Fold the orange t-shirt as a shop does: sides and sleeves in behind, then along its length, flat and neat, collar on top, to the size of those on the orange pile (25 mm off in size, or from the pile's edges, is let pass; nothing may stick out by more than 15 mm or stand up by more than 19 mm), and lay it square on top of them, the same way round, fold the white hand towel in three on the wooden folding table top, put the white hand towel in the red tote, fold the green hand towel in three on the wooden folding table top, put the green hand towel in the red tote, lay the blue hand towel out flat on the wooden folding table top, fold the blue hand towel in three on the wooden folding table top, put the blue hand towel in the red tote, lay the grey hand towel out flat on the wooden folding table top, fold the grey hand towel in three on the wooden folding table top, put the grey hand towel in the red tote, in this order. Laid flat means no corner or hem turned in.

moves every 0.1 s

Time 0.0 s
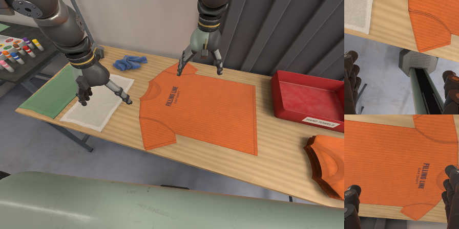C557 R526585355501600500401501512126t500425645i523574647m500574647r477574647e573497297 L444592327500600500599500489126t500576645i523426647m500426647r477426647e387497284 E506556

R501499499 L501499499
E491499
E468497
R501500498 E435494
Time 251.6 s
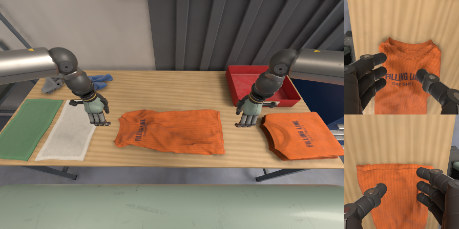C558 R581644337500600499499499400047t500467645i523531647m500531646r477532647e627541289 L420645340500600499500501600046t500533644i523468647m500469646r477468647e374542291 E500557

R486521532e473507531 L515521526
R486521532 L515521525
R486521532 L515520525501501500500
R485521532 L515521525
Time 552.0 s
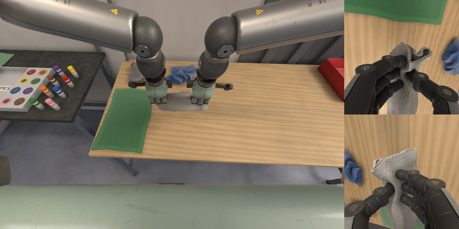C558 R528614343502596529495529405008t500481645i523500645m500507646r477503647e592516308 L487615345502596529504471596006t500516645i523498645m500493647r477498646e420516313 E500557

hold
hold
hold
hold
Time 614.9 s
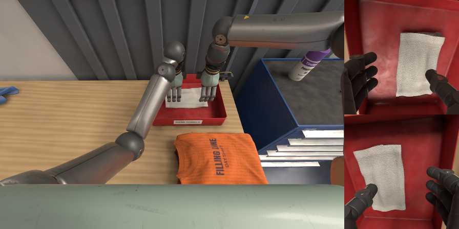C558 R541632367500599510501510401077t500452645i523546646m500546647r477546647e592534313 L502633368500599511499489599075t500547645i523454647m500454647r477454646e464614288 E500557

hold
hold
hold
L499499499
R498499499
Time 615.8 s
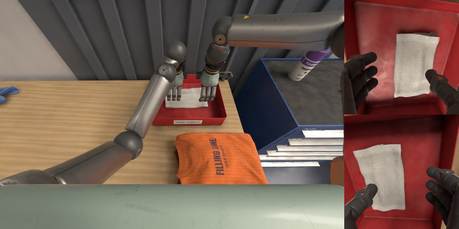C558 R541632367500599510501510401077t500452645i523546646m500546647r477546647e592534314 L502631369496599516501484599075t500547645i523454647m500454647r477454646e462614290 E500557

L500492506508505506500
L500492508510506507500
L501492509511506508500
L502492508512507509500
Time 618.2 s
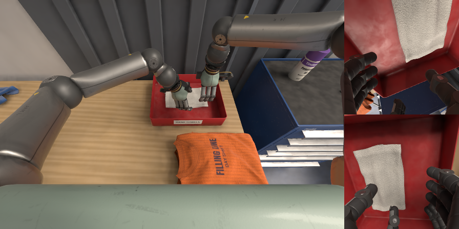C558 R541632367500599510501510401077t500452645i523546646m500546647r477546647e592534314 L520640362544587524522464591076t500547645i523454647m500454647r477454646e420577315 E500557

L477497495490502510500e506457513
L471496499491500511500e505456510
L467494501492497511500e507458509
L465491503493495511500e506461506
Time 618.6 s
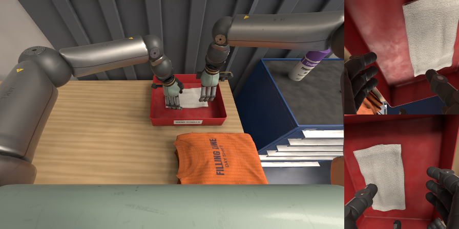C558 R541632367500599510501510401077t500452645i523546646m500546647r477546647e592534314 L506638361528595510525482595076t500547645i523454647m500454647r477454646e422558320 E500557

L463489504493494511500e505463504
L463487506494493510500e505464501
Re497499501 L464486506495492509500e505469500
L465484506495491509500e505472499
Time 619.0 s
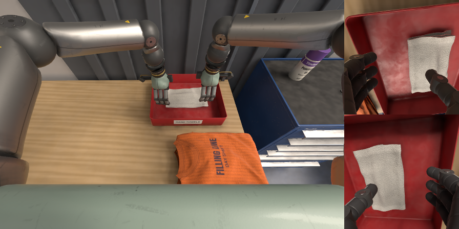C558 R541631367500599510501510401077t500452645i523546646m500546647r477546647e592533313 L492633364515599505517492598076t500547645i523454647m500454647r477454646e422542320 E500557

L468484505496492508500e504475498
L472485504497492507500e505479498
L475485504498493506500e505482498
L479487503498494505500e505484498
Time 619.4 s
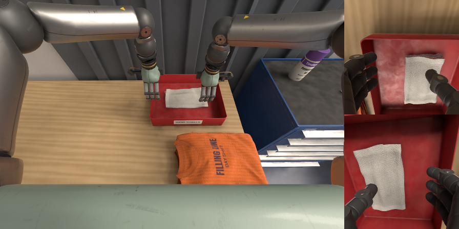C558 R541632367500599510501510401077t500452645i523546646m500546647r477546647e592533313 L478626367503600501504499600076t500547645i523454647m500454647r477454646e423532319 E500557

L483489501499495504500e503488498
L488491500499496502500e503492499
L492494500499497501500
hold
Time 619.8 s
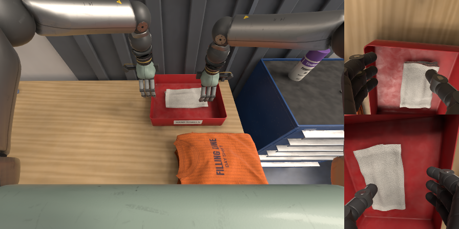C558 R541632367500599510501510401077t500452645i523546646m500546647r477546647e592533314 L473623367501600500499500600076t500547645i523454647m500454647r477454646e422528318 E500557

hold
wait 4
L500500499
hold
hold
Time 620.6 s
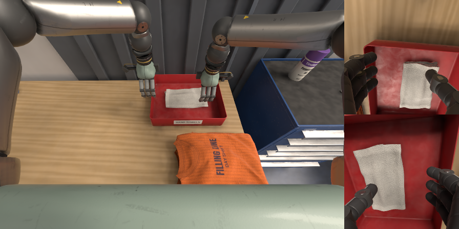C558 R541632367500599510501510401077t500452645i523546646m500546647r477546647e592533314 L473624367500600500499500600076t500547645i523454647m500454647r477454646e423528318 E500557

hold
B500501500
B500503500
B499507500
B498510500
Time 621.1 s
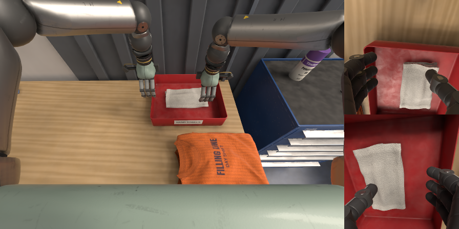C558 R541632367500599510501510401077t500452645i523546646m500546647r477546647e591533313 L473624367500600500499500600076t500547645i523454647m500454647r477454646e422528318 E500557

L498499498 B498514500
B497517500
B496521500
B496524501
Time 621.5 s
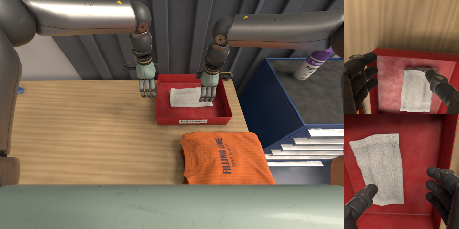C558 R541632367500599510501510401077t500452645i523546646m500546647r477546647e592533313 L473624367500600500499500600076t500547645i523454647m500454647r477454646e422528318 E500557

B496527501
B495530500
B494534500
B493537501
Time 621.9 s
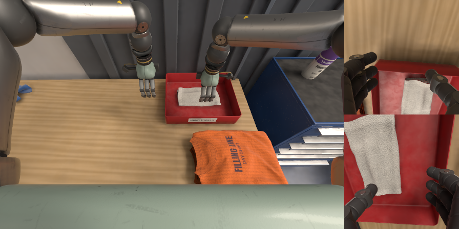C558 R541632367500599510501510401077t500452645i523546646m500546647r477546647e591533313 L473624367500600500499500600076t500547645i523454647m500454647r477454646e422528318 E500557

B493540501
B492543500
B492546500
B492548501
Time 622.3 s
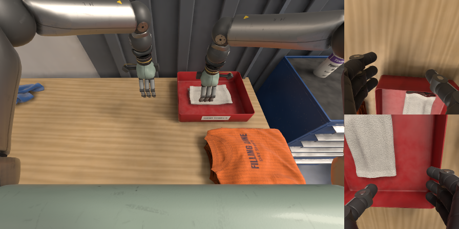C558 R541632367500599510501510401077t500452645i523546646m500546647r477546647e592533313 L473624367500600500499500600076t500547645i523454647m500454647r477454646e422528318 E500557

B491550501
B491553501
B490556501
B490558500
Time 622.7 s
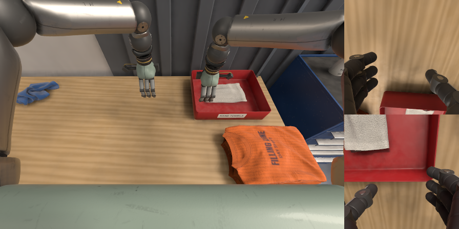C558 R541632367500599510501510401077t500452645i523546646m500546647r477546647e592533313 L473624367500600500499500600076t500547645i523454647m500454647r477454646e422528318 E500557

B489560500
B489562501
B489564501
B489566501
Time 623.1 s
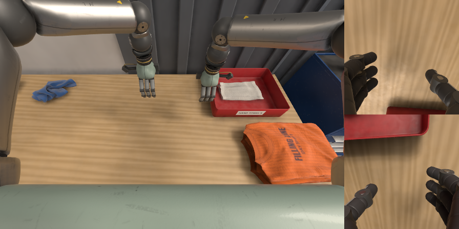C558 R541632367500599510501510401077t500452645i523546646m500546647r477546647e592533314 L473623367500600500499500600076t500547645i523454647m500454647r477454646e422528318 E500557

B488568501
B488570501
B488570501
B488572501
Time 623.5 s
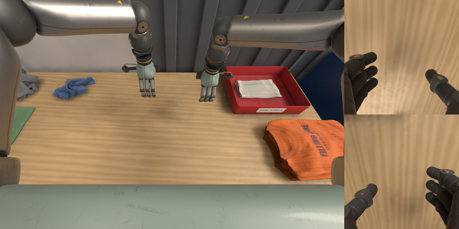C558 R541632367500599510501510401077t500452645i523546646m500546647r477546647e592533314 L473624367500600500499500600076t500547645i523454647m500454647r477454646e423528318 E500557

B487573501
B487574501
B487573501
B487574501
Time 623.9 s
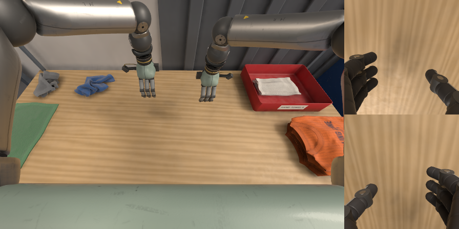C558 R541632367500599510501510401077t500452645i523546646m500546647r477546647e588533313 L473624367500600500499500600076t500547645i523454647m500454647r477454646e419528317 E500557

B487575501
B487576501
B487576501
B487575501
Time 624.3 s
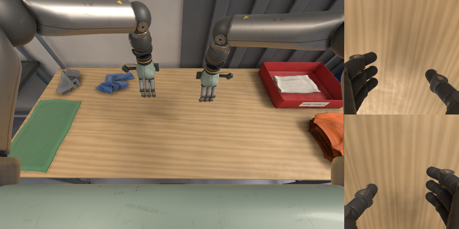C558 R541632367500599510501510401077t500452645i523546646m500546647r477546647e592533313 L473624367500600500499500600076t500547645i523454647m500454647r477454646e423528318 E500557

B487575501
B487574501
B487574500
B487572500
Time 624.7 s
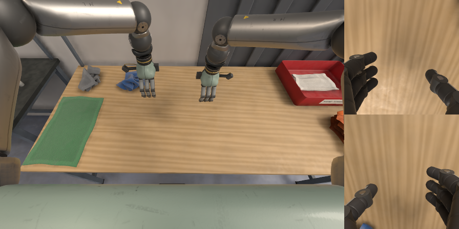C558 R541632367500599510501510401077t500452645i523546646m500546647r477546647e588533313 L473624367501600500499500600076t500547645i523454647m500454647r477454646e419528317 E500557

B487573501
B488571501
B488570501
B488569501
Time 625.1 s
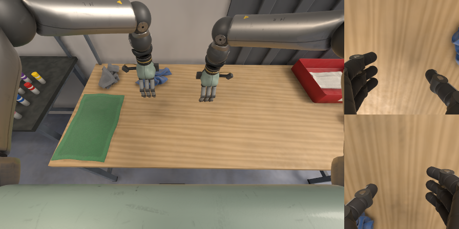C558 R541632367500599510501510401077t500452645i523546646m500546647r477546647e592533314 L473624367501600500499500600076t500547645i523454647m500454647r477454646e423528318 E500557

B488567501
B489564501
B489562501
B490560501
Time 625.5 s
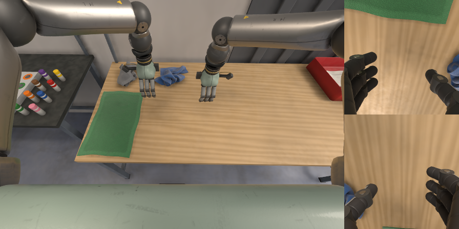C558 R541632367500599510501510401077t500452645i523546646m500546647r477546647e589533313 L473624367501600500499500600076t500547645i523454647m500454647r477454646e420528317 E500557

B490559501
B490557500
B490554500
B491552501
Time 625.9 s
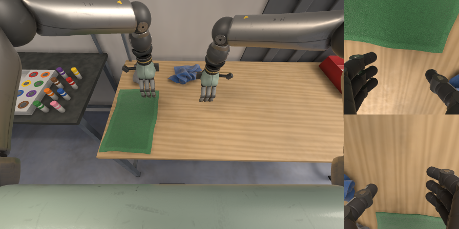C558 R541632367500599510501510401077t500452645i523546646m500546647r477546647e589533313 L473624367501600500499500600076t500547645i523454647m500454647r477454646e420528317 E500557

B492549501
B492547500
B492544500
B493541501
